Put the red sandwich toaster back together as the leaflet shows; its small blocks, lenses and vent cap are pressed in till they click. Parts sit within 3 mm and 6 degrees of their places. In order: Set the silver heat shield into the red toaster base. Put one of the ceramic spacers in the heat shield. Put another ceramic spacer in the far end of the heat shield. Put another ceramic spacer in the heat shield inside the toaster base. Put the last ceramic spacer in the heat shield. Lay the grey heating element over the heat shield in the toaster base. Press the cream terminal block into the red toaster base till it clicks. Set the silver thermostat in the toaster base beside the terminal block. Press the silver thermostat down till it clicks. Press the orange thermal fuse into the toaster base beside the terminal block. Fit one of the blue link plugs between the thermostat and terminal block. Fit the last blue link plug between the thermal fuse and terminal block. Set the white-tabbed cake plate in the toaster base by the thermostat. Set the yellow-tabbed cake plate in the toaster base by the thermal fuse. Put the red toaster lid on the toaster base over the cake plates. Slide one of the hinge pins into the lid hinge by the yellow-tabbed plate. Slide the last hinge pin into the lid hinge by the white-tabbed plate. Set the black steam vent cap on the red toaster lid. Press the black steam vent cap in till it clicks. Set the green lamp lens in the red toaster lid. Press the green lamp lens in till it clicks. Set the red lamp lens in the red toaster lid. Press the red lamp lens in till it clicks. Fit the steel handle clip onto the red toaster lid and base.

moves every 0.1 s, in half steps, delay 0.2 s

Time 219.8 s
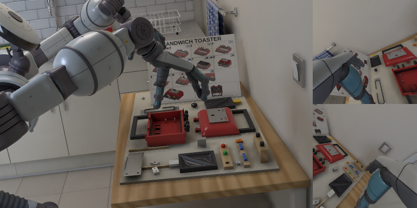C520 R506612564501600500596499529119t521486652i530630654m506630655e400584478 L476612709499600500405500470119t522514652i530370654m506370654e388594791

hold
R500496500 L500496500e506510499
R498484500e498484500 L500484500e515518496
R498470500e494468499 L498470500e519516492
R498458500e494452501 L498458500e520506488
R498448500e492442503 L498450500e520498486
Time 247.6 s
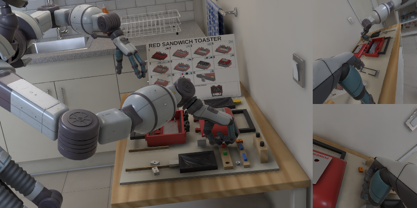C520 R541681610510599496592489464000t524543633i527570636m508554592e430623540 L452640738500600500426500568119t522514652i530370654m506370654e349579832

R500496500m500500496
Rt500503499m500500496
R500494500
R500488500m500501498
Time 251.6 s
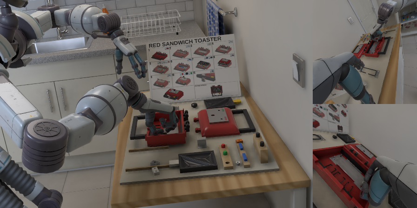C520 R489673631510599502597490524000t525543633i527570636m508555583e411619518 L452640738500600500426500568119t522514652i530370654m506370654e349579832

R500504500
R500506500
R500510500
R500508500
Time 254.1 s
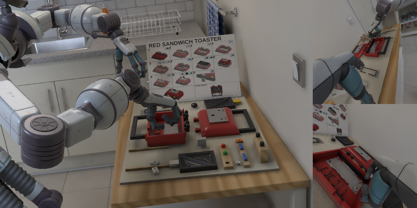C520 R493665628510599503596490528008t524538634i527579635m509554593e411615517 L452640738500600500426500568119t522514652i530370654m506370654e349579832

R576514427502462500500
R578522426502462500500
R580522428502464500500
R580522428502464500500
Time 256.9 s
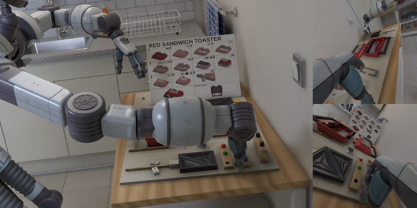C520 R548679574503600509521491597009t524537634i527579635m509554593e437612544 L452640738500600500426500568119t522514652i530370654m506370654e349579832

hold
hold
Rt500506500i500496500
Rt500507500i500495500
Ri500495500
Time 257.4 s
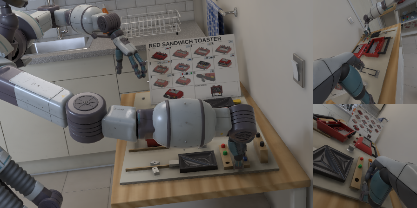C520 R548681574503600509521491597008t524537634i527579635m509554593e437613545 L452640738500600500426500568119t522514652i530370654m506370654e349579832

Rt500503500i500495500
Rt500502500i501495500
Rt500502500i501495500
Rt500499499i500499499
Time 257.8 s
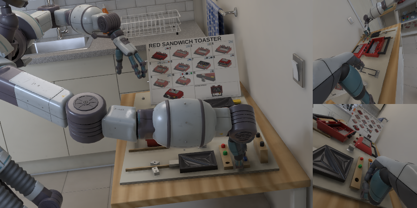C520 R548681574503600509521491597000t524544634i527573636m509554593e437613545 L452640738500600500426500568119t522514652i530370654m506370654e349579832

Rt500501498i500498498m500500499
Rt500502498i500498498m500499496
R500498500i500497499
R500496500m500500496
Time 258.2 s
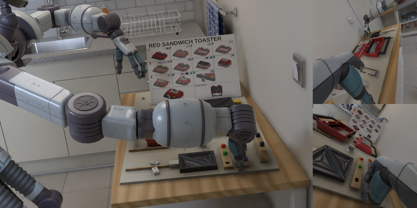C520 R548681574503600509521491597000t524544633i527571635m509554592e437613545 L452640738500600500426500568119t522514652i530370654m506370654e349579832

R500494500m500500496
R500492500m500500496
R500484500t501503499m500500497
R500474500
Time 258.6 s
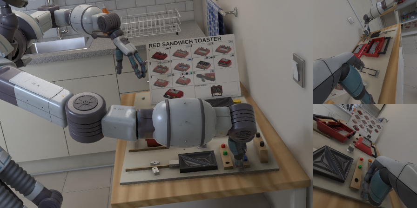C520 R548680574503600509521491597000t524544633i527571636m509554587e437613545 L452640738500600500426500568119t522514652i530370654m506370654e349579832

R500464500m500501498
R495450508e496474480
R491434519
R479438543500504500500
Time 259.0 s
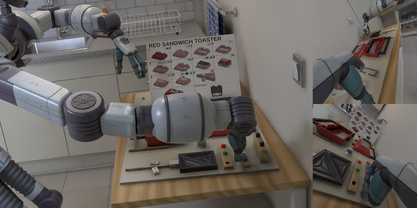C520 R548674575503600509521491597000t524544633i527571636m509554584e437611543 L452640738500600500426500568119t522514652i530370654m506370654e349579832

R463462569502512498500
R451482589506516498500e452510444
R449494594508516499500e457510453
R451498597506516498500e466510465
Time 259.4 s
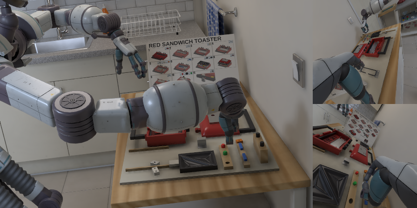C520 R543663586504600509526490596000t524544633i527571636m509555583e431607534 L452640738500600500426500568119t522514652i530370654m506370654e349579832

R449502598506514498500e472510474
R451500597506514496500e476506478
R449504596506514496500e483504485
R449504596506514498500e491502491
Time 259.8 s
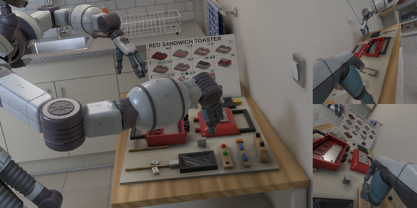C520 R532662607507599512537486592000t524544633i527571636m509555583e424608526 L452640738500600500426500568119t522514652i530370654m506370654e349579832

R451500597506514498500e496500496
R451502597506516498500e500502500
R453502597506516496500e506500506
R451500597506514496500e511502513
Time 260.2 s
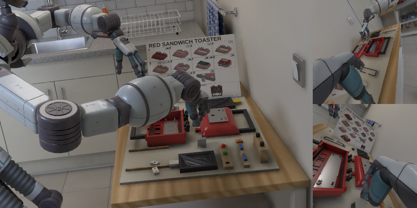C520 R522663628510598514546483587000t524544633i527571636m509555583e422608524 L452640738500600500426500568119t522514652i530370654m506370654e349579832

R451502595506514498500
R451502595506514498500
R453500597506514496500
R453502593506516496500
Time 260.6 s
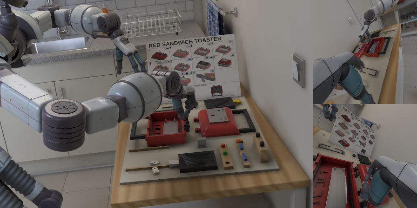C520 R512663649513598517555479581000t524544633i527571636m509555583e424609527 L452640738500600500426500568119t522514652i530370654m506370654e349579832

R458506585504516498500
R467516564504512498500e513540537
R481528539
R491530515
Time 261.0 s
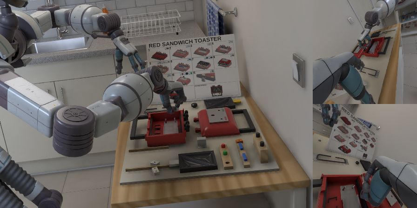C520 R502664669517597519563475573000t525544633i527571636m509555583e428618535 L452640738500600500426500568119t522514652i530370654m506370654e349579832

R498516504
R500504500
hold
hold
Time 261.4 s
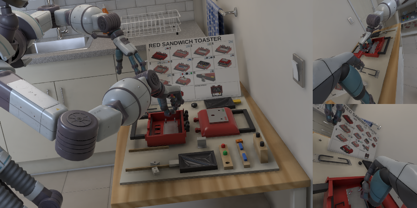C520 R500668672517597519564474572000t525544633i527571636m509555583e429623538 L452640737500600500426500568119t522514652i530370654m506370654e349579832

hold
hold
R500508498
R500516496
R498522496
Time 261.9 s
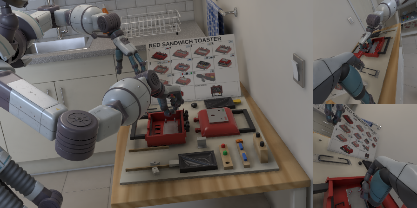C520 R500668672517597519564474573000t525544633i527571636m509555583e429623538 L452640738500600500426500568119t522514652i530370654m506370654e349579832

R498518498
R498512500
hold
R500500500
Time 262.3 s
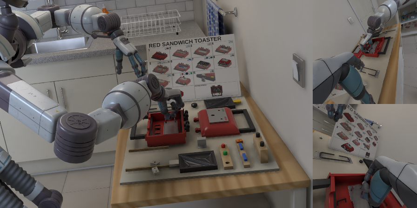C520 R500672671517597519564474573000t525544633i527571636m509555583e428625538 L452640738500600500426500568119t522514652i530370654m506370654e349579832

hold
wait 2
R500502500500502500500
hold
R498504500
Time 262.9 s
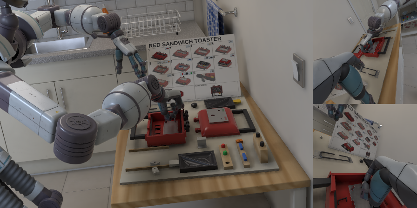C520 R500673671517597519564474572000t525544633i527571636m509555583e427625538 L452640738500600500426500568119t522514652i530370654m506370654e349579832

hold
R500504500
R502504500
R500508500
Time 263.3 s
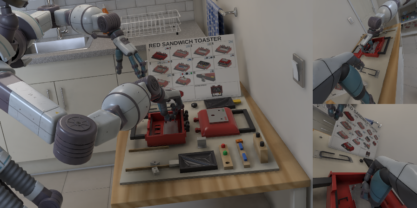C520 R500673671517597519564474572000t525544633i527571636m509555583e427626538 L452640738500600500426500568119t522514652i530370654m506370654e349579832

hold
hold
R500500500
hold
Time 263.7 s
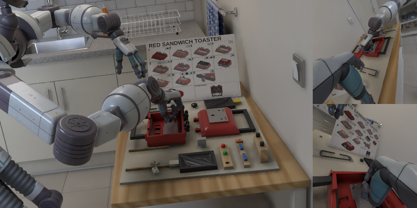C520 R500675671518597519564474572000t525544633i527571636m509555583e427626538 L452640738500600500426500568119t522514652i530370654m506370654e349579832

hold
Rt500501500i501498499
Rt500501500i500499500
Rt500499500i500501500
hold
Rt500498500i500502500
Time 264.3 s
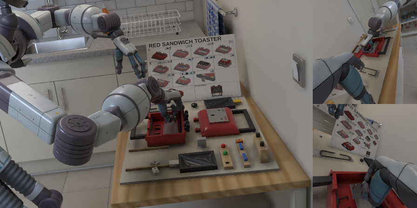C520 R500675671518597519564474572000t524543634i527571636m509555583e427626538 L452640738500600500426500568119t522514652i530370654m506370654e349579832

Rt500498500i500504500m500500504
Rm500499506
Ri499503500
Ri499502500m500500503
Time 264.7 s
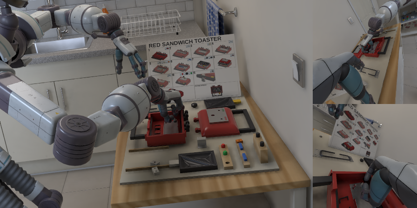C520 R500675671518597519564474572002t524542634i527573635m509555585e427626538 L452640738500600500426500568119t522514652i530370654m506370654e349579832

hold
Rm500500501
Rm500500501
hold
Lm500501500
Li498500500m500518500
Ri500499500 Li495500500m501556481
Li493500499m502566457
